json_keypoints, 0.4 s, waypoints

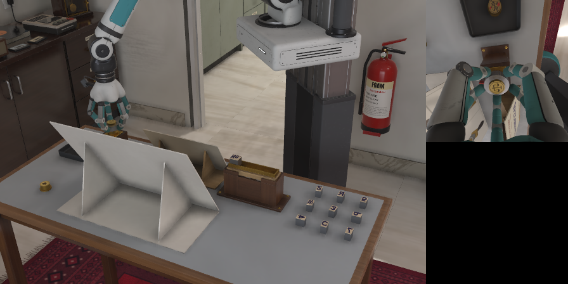R 622 -2 134, 0 0 -100, -96 29 0, 47, tips 0 -32 146, 31 -10 146, 19 26 146, -18 25 147, -31 -10 146. Base. Camera 738 1524 880, -25 -84 -48, -95 30 -3
{"arm": {"points": [622.4, -1.5, 254.3, 654.6, -11.3, 134.3, 589.9, 8.1, 134.4], "thumb": [0.0, -32.3, 146.0], "index": [30.7, -10.0, 146.1], "middle": [19.0, 26.0, 146.3], "ring": [-18.0, 25.0, 146.6], "little": [-30.6, -9.9, 146.2]}, "base": [0.0, 0.0, 0.000]}

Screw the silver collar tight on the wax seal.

{"arm": {"points": [622.2, -1.6, 253.8, 649.6, -9.6, 133.8, 594.5, 6.2, 133.8], "thumb": [0.0, -28.2, 145.4], "index": [24.2, -7.6, 144.4], "middle": [14.5, 20.5, 144.4], "ring": [-13.3, 18.1, 144.2], "little": [-24.7, -7.8, 144.6]}, "base": [-0.1, 0.0, 0.000]}
